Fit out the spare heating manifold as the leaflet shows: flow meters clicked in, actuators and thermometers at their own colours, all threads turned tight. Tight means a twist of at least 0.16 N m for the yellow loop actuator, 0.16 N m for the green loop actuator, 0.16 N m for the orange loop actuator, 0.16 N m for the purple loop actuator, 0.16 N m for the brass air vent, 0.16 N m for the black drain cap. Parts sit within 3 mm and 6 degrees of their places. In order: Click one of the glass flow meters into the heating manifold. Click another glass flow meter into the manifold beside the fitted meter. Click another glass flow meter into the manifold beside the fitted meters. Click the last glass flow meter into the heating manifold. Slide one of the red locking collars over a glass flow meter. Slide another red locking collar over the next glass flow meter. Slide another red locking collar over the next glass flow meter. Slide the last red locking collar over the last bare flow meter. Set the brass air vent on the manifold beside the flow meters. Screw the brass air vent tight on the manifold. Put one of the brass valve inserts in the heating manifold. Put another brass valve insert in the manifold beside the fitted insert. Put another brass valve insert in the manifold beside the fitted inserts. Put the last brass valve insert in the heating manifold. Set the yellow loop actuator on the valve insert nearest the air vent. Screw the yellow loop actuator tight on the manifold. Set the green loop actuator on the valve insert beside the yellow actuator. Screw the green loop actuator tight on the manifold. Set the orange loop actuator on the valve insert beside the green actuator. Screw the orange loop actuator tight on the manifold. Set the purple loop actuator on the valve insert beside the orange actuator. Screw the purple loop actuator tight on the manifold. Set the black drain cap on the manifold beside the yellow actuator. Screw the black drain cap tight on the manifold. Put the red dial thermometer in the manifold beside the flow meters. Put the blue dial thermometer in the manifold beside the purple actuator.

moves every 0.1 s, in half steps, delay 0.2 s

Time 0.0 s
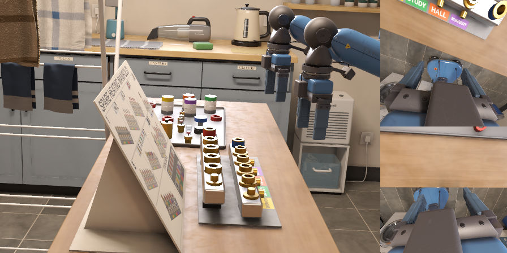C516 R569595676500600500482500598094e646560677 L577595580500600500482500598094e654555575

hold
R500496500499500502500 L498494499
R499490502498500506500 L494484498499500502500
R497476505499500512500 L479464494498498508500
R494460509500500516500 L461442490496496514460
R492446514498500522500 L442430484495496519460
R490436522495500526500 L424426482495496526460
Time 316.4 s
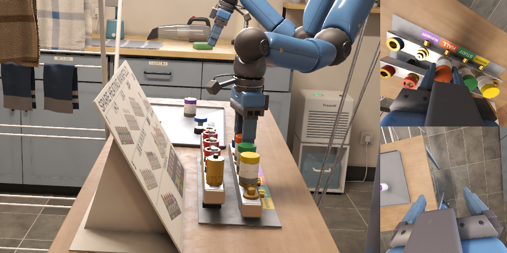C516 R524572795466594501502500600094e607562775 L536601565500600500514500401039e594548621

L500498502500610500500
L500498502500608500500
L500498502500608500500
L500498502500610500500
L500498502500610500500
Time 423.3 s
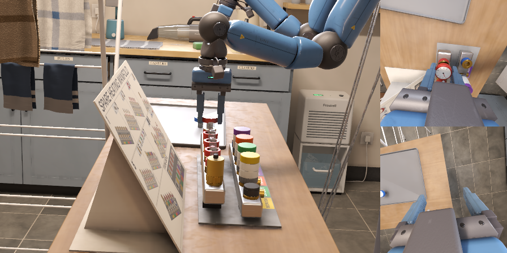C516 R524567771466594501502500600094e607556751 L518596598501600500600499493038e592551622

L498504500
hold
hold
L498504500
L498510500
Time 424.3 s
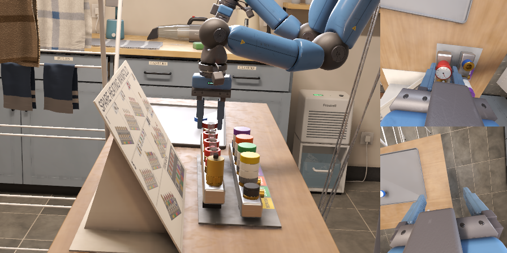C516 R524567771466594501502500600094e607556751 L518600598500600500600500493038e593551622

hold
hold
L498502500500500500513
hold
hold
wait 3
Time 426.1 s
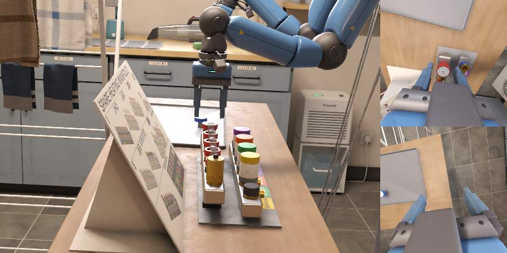C516 R524567771466594501502500600094e607556751 L517593604500600500600500501054e593551624

L498500594500466500500
L498502594500466500500
L496506594500464500500
L496514594502464500500
L498524596502464500500
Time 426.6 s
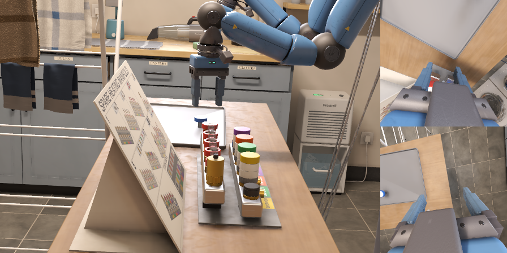C516 R524567771466594501502500600094e607556751 L517592629500600499595500531054e594553633

L496530594500464500500
L496534594500464500500
L496536594502466502500
L498538592502466502500
L498536584502468500500
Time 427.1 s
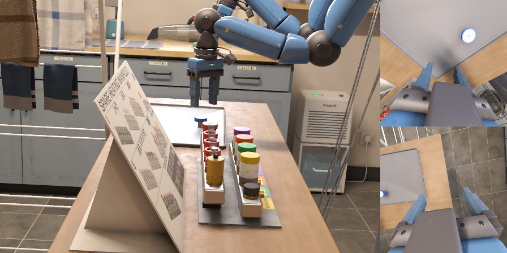C516 R524567771466594501502500600094e607556751 L515599655500600499579500562054e593552642

L498532568500474500500
L499528550500480500500
L498518530502488500500
L499508514
hold
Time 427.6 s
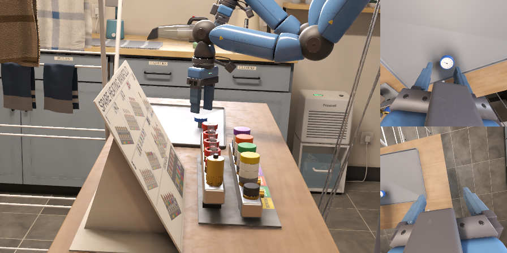C516 R524567771466594501502500600094e607556751 L515609676501600499559500581054e590549649

hold
hold
hold
hold
hold
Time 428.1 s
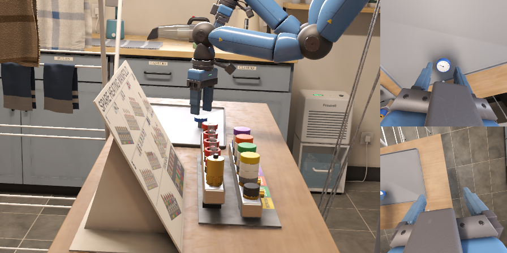C516 R524567771466594501502500600094e607556751 L515610677500600500558500582054e589549650

hold
L500502500
L500506498
L500514498
L502522500
L502526500
L500526500
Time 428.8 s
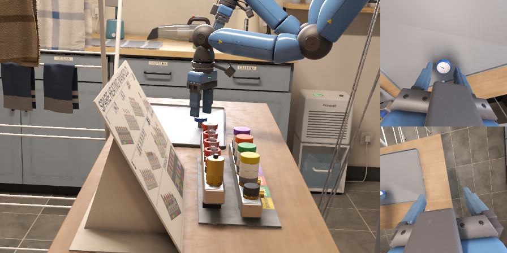C516 R524567771466594501502500600094e607556751 L515612677500600500558500582054e589549650

L500518500
L500508500500500502500
L500502500
hold
L500500500500500500460
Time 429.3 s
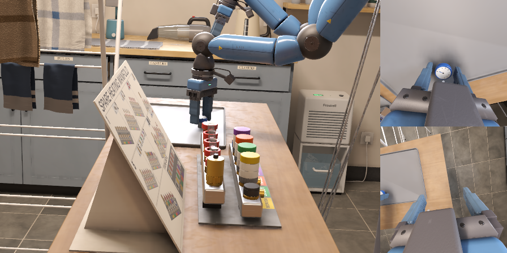C516 R524567771466594501502500600094e607556751 L515617677500600500558500582054e589549650

L500500500500500500460
L500500500500500500460
hold
L502498500500500500460
L502498500500500500490
L500500500500500500490
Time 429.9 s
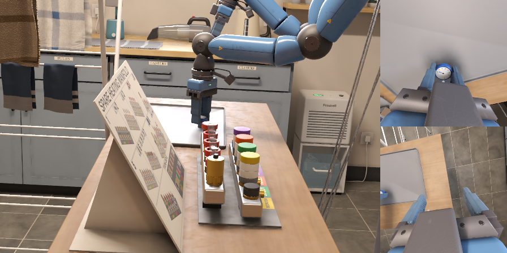C516 R524567771466594501502500600094e607556751 L515617677500600500558500582038e589549650

L500500500500500500490
hold
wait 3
L500492496500498500500
L503480490500494500500
L508460476500488500500
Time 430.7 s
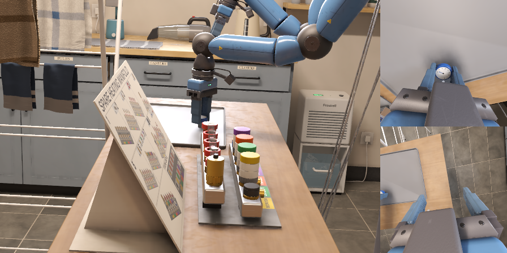C516 R524567771466594501502500600094e607556751 L515617677500600500558500582038e589549650

L513444461500482500500
L516436445500474500500
L519436431500468498500
L521444423500464498500
L521454423498464500500
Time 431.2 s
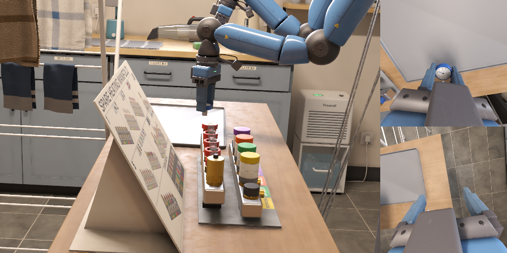C516 R524567771466594501502500600094e607556751 L518604667499600500543500590038e594552646

L521474423498464500500
L521490421500462498500
L521498421500462498500
L521498421498464500500
L521500421498464500500
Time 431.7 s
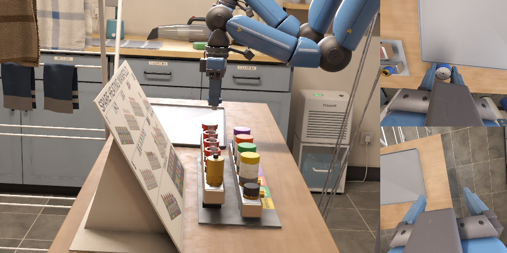C516 R524567771466594501502500600094e607556751 L523595646500600501509499600038e600555638

L521500423500464500500
L523500423500464500500
L521498423498464500500
L521500421498464500500
L521502421500464500500
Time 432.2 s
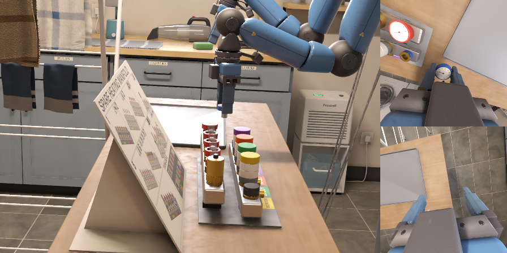C516 R524567771466594501502500600094e607556751 L529595624500600500474500597038e606557632

L521508423500464500500
L519512429498466500500
L516516441498472500500
L513518455500478500500
L508514472500486500500
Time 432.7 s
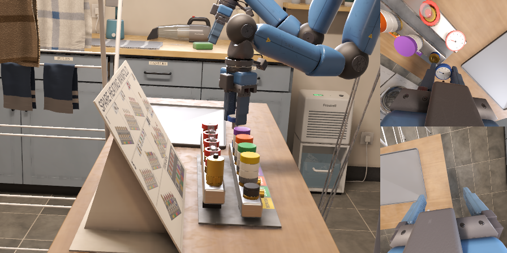C516 R524567771466594501502500600094e607556751 L535597603500600500444500583038e608558628

L505508488
hold
L500500500
hold
hold
hold
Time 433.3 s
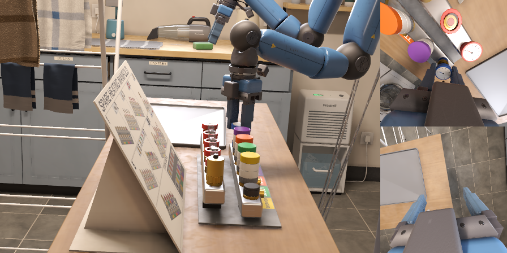C516 R524567771466594501502500600094e607556751 L536600598500600500437500578038e609558626

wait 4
L502502500
L502506500
L502508500500498500500
L500508500
L500508500
L500508500
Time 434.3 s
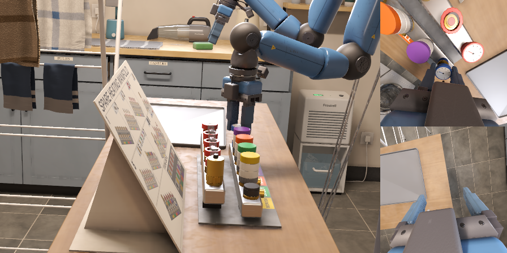C516 R524567771466594501502500600094e607556751 L536602598500600500437500577038e610558626

L500508500
L500506500
hold
hold
hold
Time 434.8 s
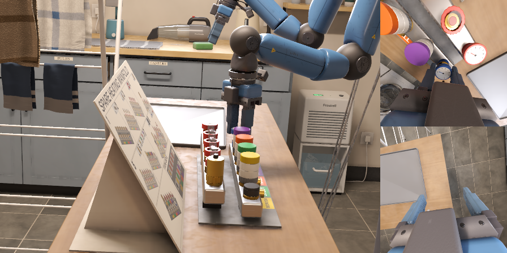C516 R524567771466594501502500600094e607557751 L536604598500600500437500577038e610558626

L500504500
L500510500
L500512500
L500512500
L500510500
L500506500
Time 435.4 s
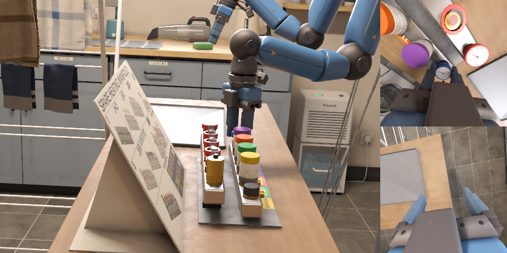C516 R524567771466594501502500600094e607556751 L536606598500600500437500577038e610558626

hold
hold
L500500502500500500513
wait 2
L500500500
hold
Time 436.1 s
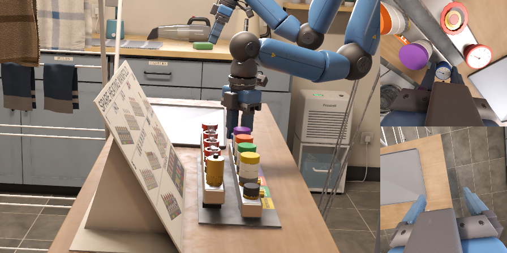C516 R524567771466594501502500600094e607556751 L536607598500600500437500577038e610558627

hold
hold
hold
L500492500
L500480502500502502500
L501458510498502506500
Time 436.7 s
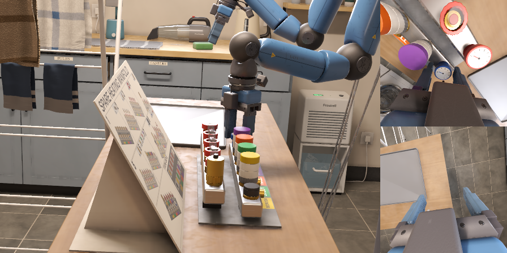C516 R524567771466594501502500600094e607556751 L536607598500600500437500577051e610558626

L505438522495504510540
L507430543495508516540
L512430559495512520540
L515436573495514518540
L519446583497516512540
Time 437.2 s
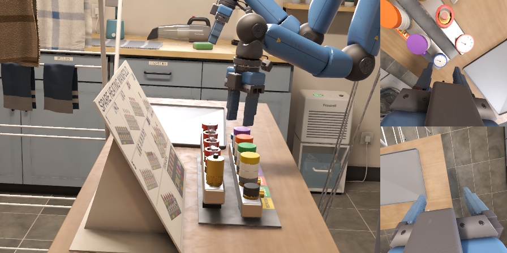C516 R523567771466594501502500600094e607556751 L537594603492600497440497580051e614559629

L520466592502518506531
L524484598504520502500
L524494596504520500500
L524498590502518500500
L521500574502514500500
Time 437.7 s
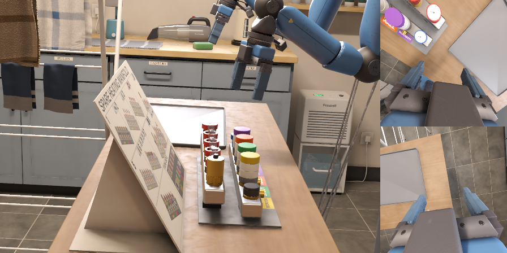C516 R524567771466594501502500600094e607556751 L542582627481598498454493588093e624561634

L514500555504510500500
L508502533502508498500
L503502514
hold
L500500502502500500500
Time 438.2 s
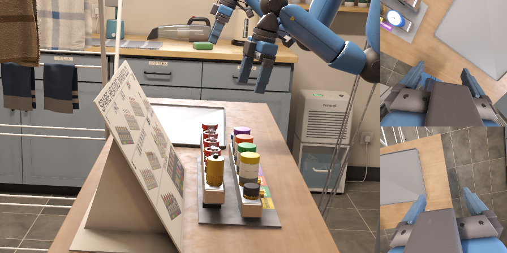C516 R524567771466594501502500600094e607556751 L547582644481598501465492593093e628561635

hold
hold
hold
hold
hold
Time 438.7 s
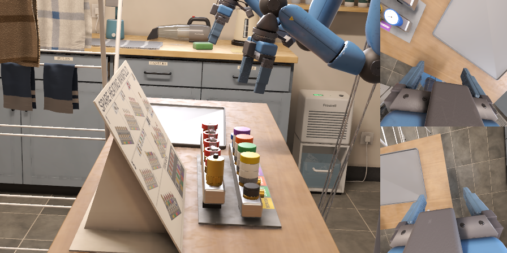C516 R524567771466594501502500600094e607556751 L547582645481598502465491593093e628561635

hold
hold
hold
hold
hold
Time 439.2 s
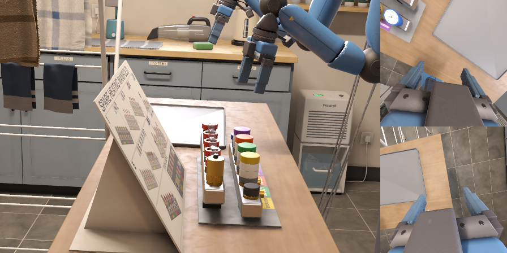C516 R524567771466594501502500600094e607556751 L547582645481598502465491593093e628561635

done
